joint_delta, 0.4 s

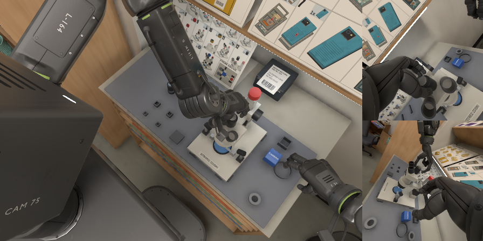R joints 113 83 -133 121 129 -33 -61, 407 -233 269, 9 24 -97, 36 90 26, 45, tips 12 11 104, 20 68 105, 5 68 105, -8 34 55, -18 33 50. L joints 117 9 -131 123 46 -54 120, 437 -23 256, 3 -3 -100, -96 27 -4, 38, tips 13 -14 105, 20 -64 106, 5 -64 106, -9 -34 53, -18 -33 48. Torso joints 847. Base. Camera 144 -141 883, 28 32 -91, 68 -73 -5

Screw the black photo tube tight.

R501501500501499499501499t500499500m500500500r500500499l501500499 L447375583357826213814499i500500500m500500500r500500502l501501501 B500500500
